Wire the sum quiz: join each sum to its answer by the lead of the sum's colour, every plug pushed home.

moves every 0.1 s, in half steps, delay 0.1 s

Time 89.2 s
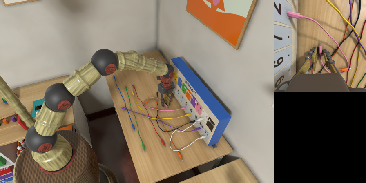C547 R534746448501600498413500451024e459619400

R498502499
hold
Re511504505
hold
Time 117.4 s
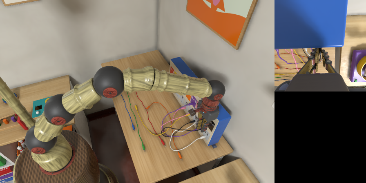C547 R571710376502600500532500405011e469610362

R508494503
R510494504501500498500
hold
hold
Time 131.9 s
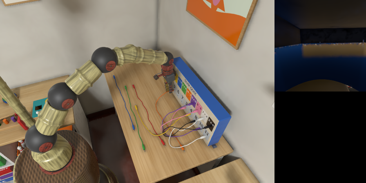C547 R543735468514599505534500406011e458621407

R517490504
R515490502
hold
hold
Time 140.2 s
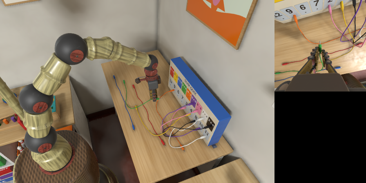C547 R516720440508600501516500401011e438594388

R591538546
R578552531502496497500
R556552517
R537540509
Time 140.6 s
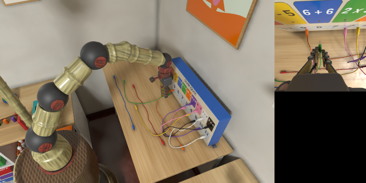C547 R535729451507600502532499405011e453609397

R524524503
R516510501
R510502499
hold
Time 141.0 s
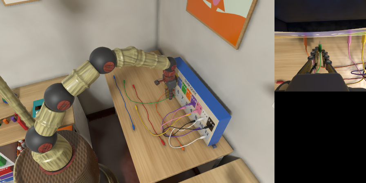C547 R542735453508600502531500405011e458616399

R501498498
hold
hold
hold
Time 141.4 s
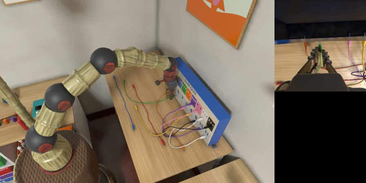C547 R543736453509600502531500405011e458616400

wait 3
R498496496
hold
hold
R499496497
hold
R504494498500498500500
R509494501500496500500
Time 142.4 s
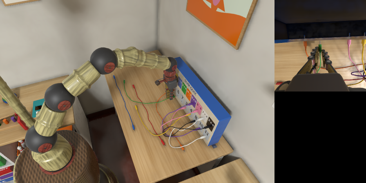C547 R543736453509600502531500405011e458616399

R513494501500496500500
R511496502
R511494502
R511494502
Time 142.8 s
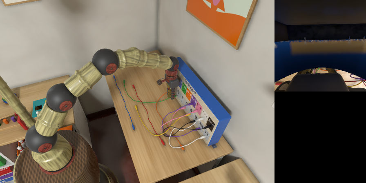C547 R545735454508600502533500406011e460618400

R512494500501500498500
hold
hold
hold
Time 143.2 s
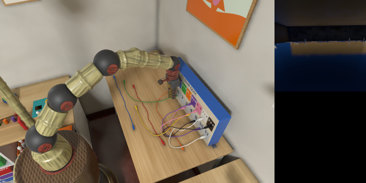C547 R546735454508600502534500406011e461619400

R503492499503500495500
R503490499504500490500
R503490499
R504490500502500494500
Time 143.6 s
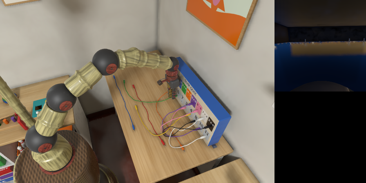C547 R546736454511599504534500406011e460618400

R509490501
R513490501
R517490504503500495500
R518488505
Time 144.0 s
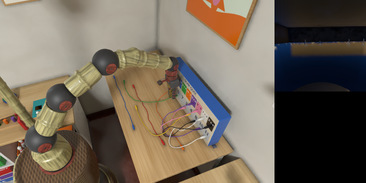C547 R547736454511599503534499406011e460618400

R518488505
R518488505e512504508
Re507502504
hold
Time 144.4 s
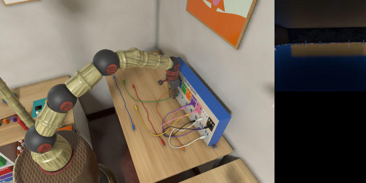C547 R548736455511599504534500406011e461619400

hold
hold
R506492499502500497500
R498496496501500498513
R496498495
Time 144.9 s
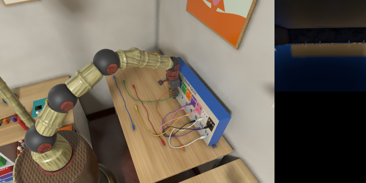C547 R548736455511599504534500406011e461619400

hold
R496498495500500500500
hold
hold
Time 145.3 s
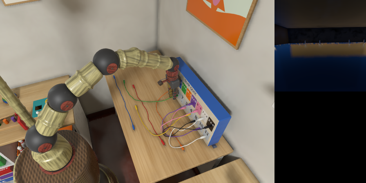C547 R548736454511599504534500406021e461618400

R497490498
R483474494500498500500
R465456487500490500500
R443450482499472502500
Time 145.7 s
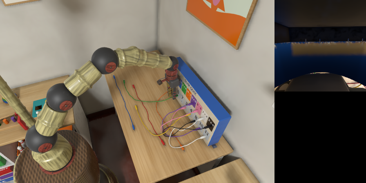C547 R545733454511599504535500406024e459616400

R426456481498454503500
R423472484498446503500
R426486486498444503500
R429494488497442505500
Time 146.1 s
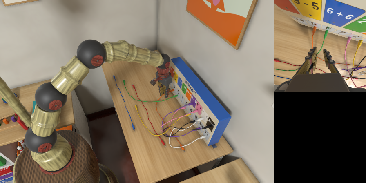C547 R530725450509599506564499423024e450604395

R434496489495442504500
R435498487495444504500
R432500487496444502500
R433502490496444502500
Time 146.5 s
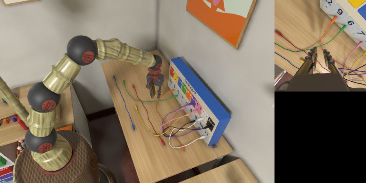C547 R516725448504600506590499456024e443598392

R433502490496444502500
R429508488496444502500
R425510488496444502500
R424512489496448500500
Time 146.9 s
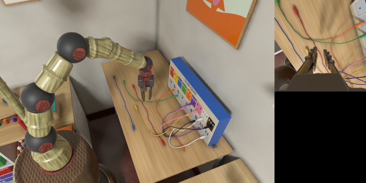C547 R501727446501600504600499497024e436594391

R428516490497458501500
R440518490499474502500
R455518493499490502500
R473516494
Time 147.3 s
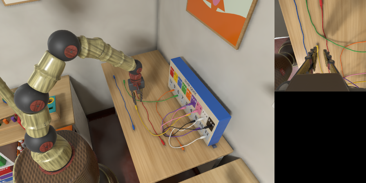C547 R487731445500600503597500523024e429591391

R486514496
R494506498
R497502498
hold
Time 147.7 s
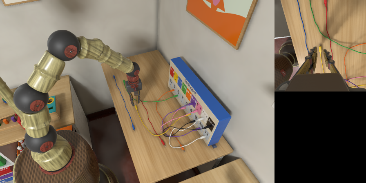C547 R484734444500600502597500523024e429591391

hold
hold
R504516483500498500500
R507536471500496500500
R504550474
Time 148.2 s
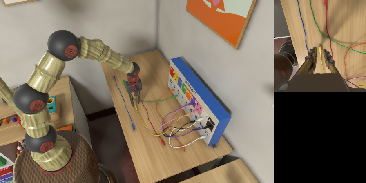C547 R485735443499600502597500523024e429592391

R502544489501498498500
R499530497
R498512499501500498476
R499502497
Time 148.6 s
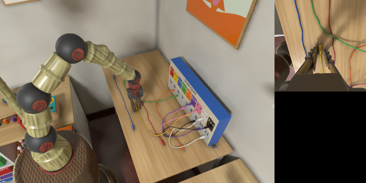C547 R485745440499600502597500525024e433596393

R499500497
R499502497
hold
hold
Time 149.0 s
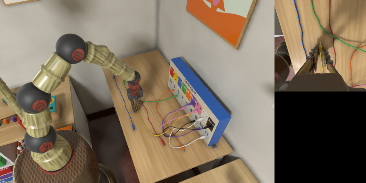C547 R485746440500600502597500524014e434596394

hold
hold
hold
hold
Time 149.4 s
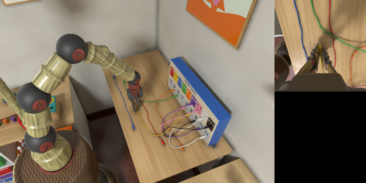C547 R485746440500600502597500525011e434596394

R501494498
R505470496500506500500
R512442496500514500500
R523420501500532500500
R533416507500550500500
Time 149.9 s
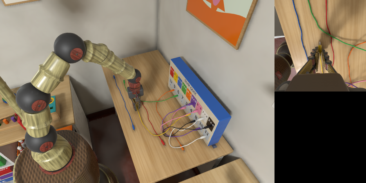C547 R487741440500600503598499520011e432594391

R542422515500558500500
R545434519501560503500
R547446523502560501500
R548450526500560500500
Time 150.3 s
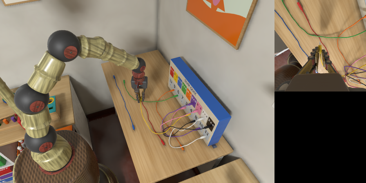C547 R495725443501600502598500480011e430590389

R548456526500560500500
R551460528500560500500
R553466529500560500500
R558468532501560498500
